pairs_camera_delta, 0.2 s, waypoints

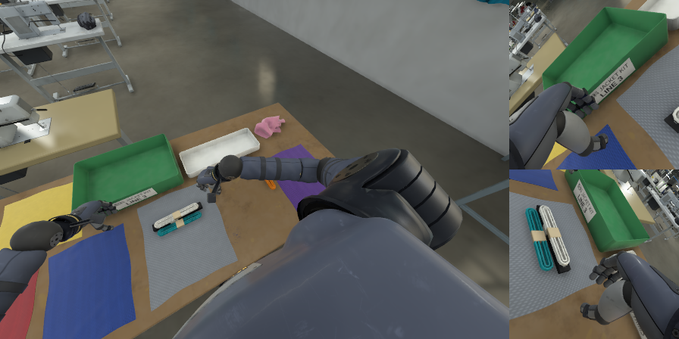R -173 83 682, 0 55 83, -94 -28 19, 42, tips 15 18 125, 21 75 125, 4 75 125, -12 76 122, -28 78 109. L -508 176 601, 0 56 83, 34 78 -52, 44, tips 15 -18 124, 21 -77 126, 4 -76 125, -13 -77 122, -27 -79 109. Base. Head -40 56. Camera 699, 0 -56 -83

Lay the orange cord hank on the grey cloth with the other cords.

R: position x=+37 y=-17 z=+11 rotation rx=-0.3 ry=-4.7 rz=-7.0 grip=+1 thumb thumb_x=+0 thumb_y=+0 thumb_z=+0 index index_x=+0 index_y=+0 index_z=+0 middle middle_x=+0 middle_y=+0 middle_z=+0 ring ring_x=+0 ring_y=+0 ring_z=+0 little little_x=+0 little_y=+0 little_z=+0 | L: position x=+0 y=+0 z=+0 grip=+1 thumb thumb_x=+0 thumb_y=+0 thumb_z=+0 index index_x=+0 index_y=+0 index_z=+0 middle middle_x=+0 middle_y=+0 middle_z=+0 ring ring_x=+0 ring_y=+0 ring_z=+0 little little_x=+0 little_y=+0 little_z=+0
